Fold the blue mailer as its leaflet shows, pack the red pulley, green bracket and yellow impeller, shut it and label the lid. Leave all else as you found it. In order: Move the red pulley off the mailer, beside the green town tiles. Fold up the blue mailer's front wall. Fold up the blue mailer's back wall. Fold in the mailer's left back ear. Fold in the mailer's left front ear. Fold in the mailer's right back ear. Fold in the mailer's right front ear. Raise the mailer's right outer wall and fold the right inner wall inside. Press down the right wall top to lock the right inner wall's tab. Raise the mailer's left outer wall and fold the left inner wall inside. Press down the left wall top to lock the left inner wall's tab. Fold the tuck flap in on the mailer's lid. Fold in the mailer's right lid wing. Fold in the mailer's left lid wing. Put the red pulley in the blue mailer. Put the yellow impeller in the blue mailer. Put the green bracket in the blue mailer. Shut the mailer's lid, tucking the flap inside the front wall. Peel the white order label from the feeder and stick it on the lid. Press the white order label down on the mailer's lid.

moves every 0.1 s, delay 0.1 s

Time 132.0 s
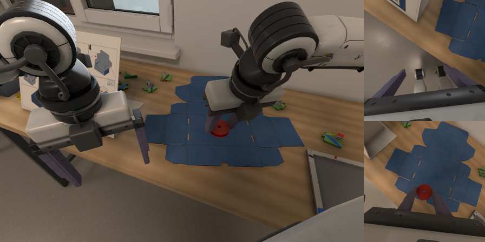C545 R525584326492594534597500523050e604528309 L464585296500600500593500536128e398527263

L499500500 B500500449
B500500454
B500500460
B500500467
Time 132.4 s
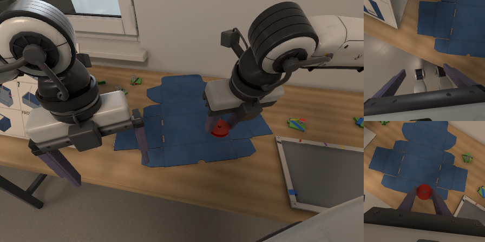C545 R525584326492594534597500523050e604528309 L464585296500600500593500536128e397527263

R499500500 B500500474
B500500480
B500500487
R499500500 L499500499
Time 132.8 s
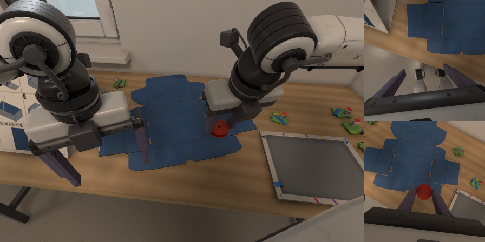C545 R524584326492594534597500523050e604528309 L464585296500600500593500536128e397527263

hold
hold
hold
hold
R515502517500506500500 L504502498502492499462
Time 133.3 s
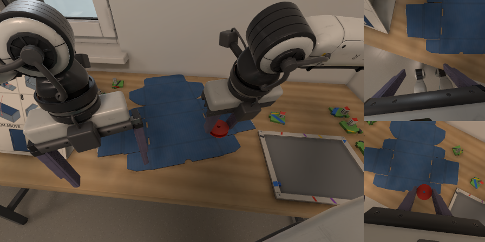C545 R524584326492594534597500523050e604528309 L464585296500600500593500536128e397527263

R530504535500513500500 L508505497504484498500
R536505541500516500500 L510506497504482498500
R535504541501516500500 L510506497504482498500
R535503541501516500500 L510506496504482497500
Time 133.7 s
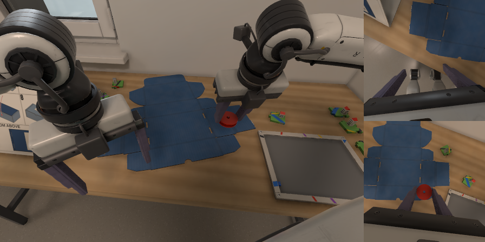C545 R536586340498594534600500504050e611532303 L467587295502600505583496556103e397527263

R536504541500515500500 L510505496505482497500
R535504541500515500500 L509505496505481498500
R535504541501516500500 L509506497504481498500
R535504540501516499500e499500501 L509506497504482497500
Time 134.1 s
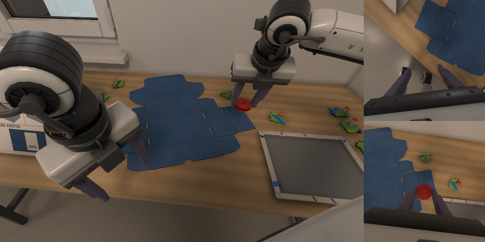C545 R552587358506594533598500481050e614533301 L471590293503599513564488576090e398528263

R535504541501515499500e497498503 L509505496504482497500
R534503540501515500500e495498505 L509505496505482497500
R533505539501515500500 L509505497505481498500
R528511533501513500500 L508506496504481498500
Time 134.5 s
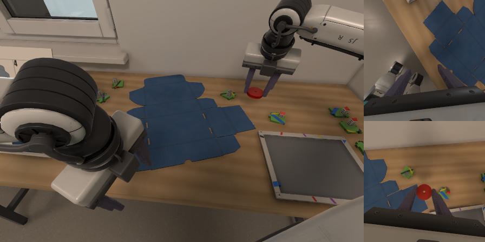C545 R567590375514594530591500459050e611533303 L475592292502598521540480589090e400528266

R521517526501510500500 L508506496504482497500
R513522519 L508505496504482497500
R507526512 L508505496504482498500
R505529508 L509506496504481498500
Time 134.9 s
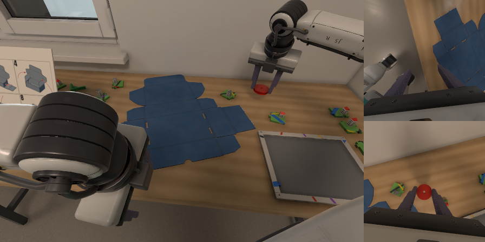C545 R576598386517594529585500448050e609536306 L479594290499596527513473595090e406528269

R503530506 L508506496505481497500
R502523505 L508505496505482497500
R501514503500500500516 L507505496504483498500
R501506501 L505503498502489499500
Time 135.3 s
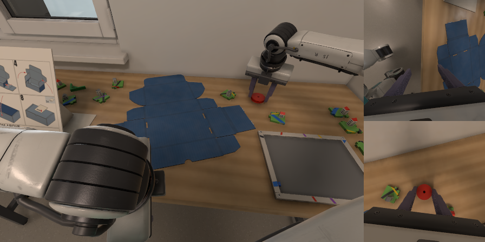C545 R577609388517594529586500448050e608539306 L482597288494594533486467593090e413529273

hold
hold
hold
hold
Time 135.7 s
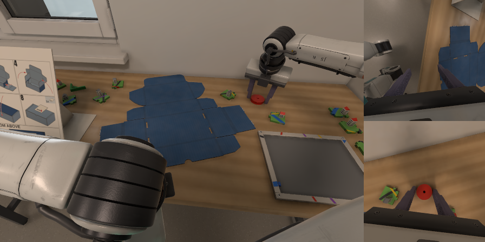C545 R578610388517594529586500448066e608539307 L483597288492594533480466592090e414529273

hold
hold
R497479497
R494460492500501500460
R485458488497505505460
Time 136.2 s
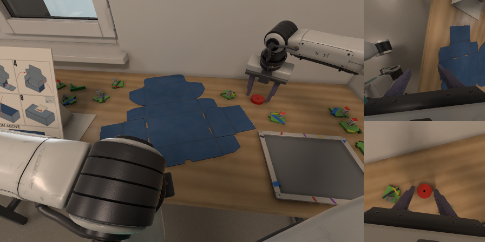C545 R576601387517594529585501448066e609537306 L483597288492594533480466592090e414529273

R475470486492508510460
R466482486490510512500 L500500500
R460492485491511512469
R458499485491511512500e486498510
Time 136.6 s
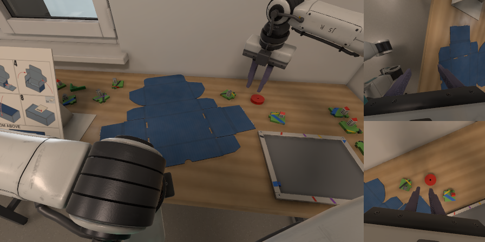C545 R560592380503599515575508434020e604534310 L483597288492594533480466592090e414529273

R458502486490510513500e487498508
R458504486490510513500
R458505487491511513500
R457506487491511513500
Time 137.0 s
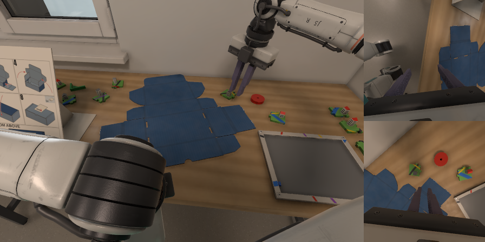C545 R544593374487599503563511423020e598534313 L483597288492594533480466592090e414529273

R458507487491511513500
R458508488491510513500
R459508488491510513500
R459508488491511513500
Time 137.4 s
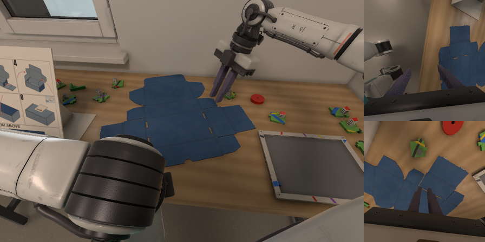C545 R525596369468595493548510413020e594538316 L483597288492594533480466592090e414529273

R459508488491511513500
R458508489491510513500
R459508489491510513500
R460507490491511513500
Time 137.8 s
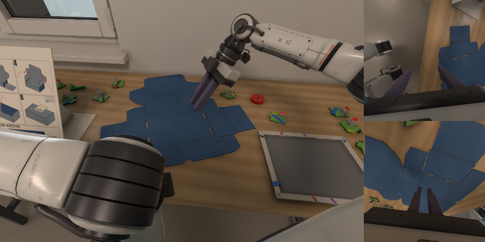C545 R507600364449585487532505405020e592544317 L483597288492594533480466592090e414529273

R462507490492510512500e497510500
R476504494495506507500e498505500
R492501498 Le500498500
hold
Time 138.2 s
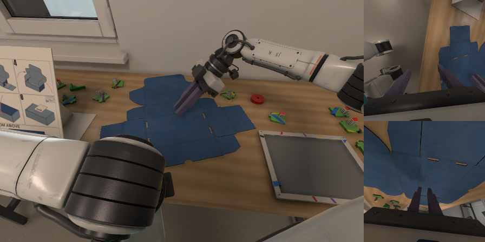C545 R497602361439578486522500402020e590547317 L483597288492594533480466592090e414529273

R501500500500500501500
hold
R501500500500500500500
R500502500 L500503501
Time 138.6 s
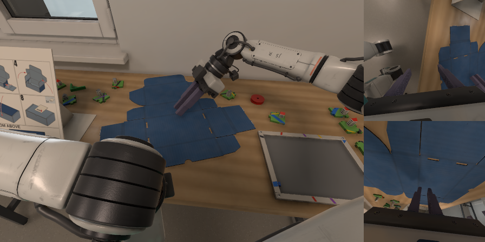C545 R497602361438578486522500402020e591548317 L483598288492594533480466592090e414529273

R500511500 L499517507
R500520500 L498532514
R500521501 L498535515
R499516499500501500500 L498530511
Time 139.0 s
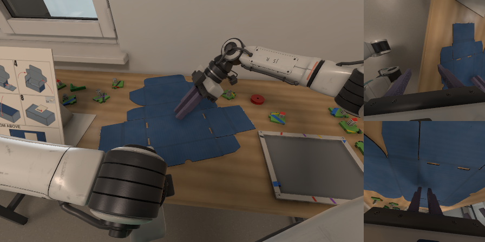C545 R497609362439578486522500402020e590550316 L483608292492594533480466592090e414535274

R497509488 L498517506
R494509475
R491509467
R491509465
